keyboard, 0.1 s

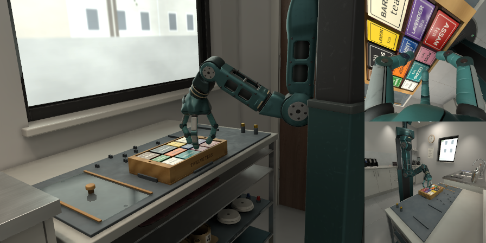R 34 298 992, 0 100 -1, 74 -1 -67, 54, tips 0 -35 153, 30 17 152, -31 18 152. Base. Camera 381, -1 22 97, 100 6 0

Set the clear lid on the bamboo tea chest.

> a18 r1 s11 q2 x5 thumb 0 2 0 index -2 -1 0 middle 2 -1 0
